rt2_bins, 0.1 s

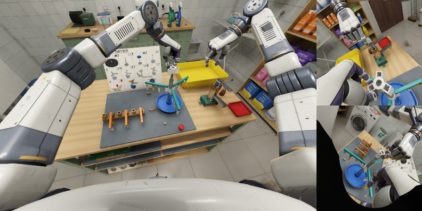R 615 -294 312, 0 0 -100, -17 99 0, 22, tips 15 21 124, 15 73 125, 6 44 74, -10 40 66, -21 39 60. L 614 -88 308, -13 -3 -99, -22 97 0, 5, tips 18 -31 124, 18 -57 126, 6 -45 63, -10 -43 56, -22 -42 51. Camera 126 -4 596, 63 -2 -78, -4 -100 0

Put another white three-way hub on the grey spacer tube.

0 128 128 128 128 128 128 197 128 128 128 128 128 128 128 128 128 128 128 128 128 128 128 129 127 126 128 128 125 255 128 128 128 128 128 128 128 128 128 128 128 128 128 128 128
